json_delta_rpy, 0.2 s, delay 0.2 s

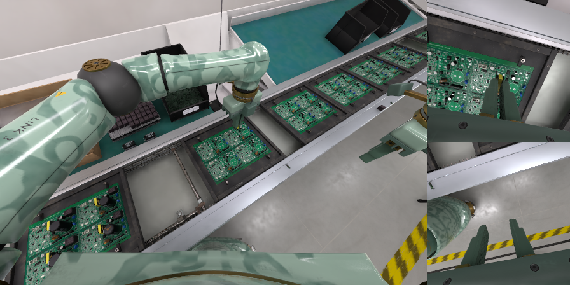R 385 -404 173, 1 0 -100, 47 -88 0, 34. L 543 -83 107, 0 1 -100, 53 -85 -1, 5. Base. Head 0 57. Camera 213 -1 493, 54 0 -84, 0 -100 0

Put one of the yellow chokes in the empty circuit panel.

{"left": {"position": {"x": -0.4, "y": 0.0, "z": 0.2}, "grip": 0.00}}
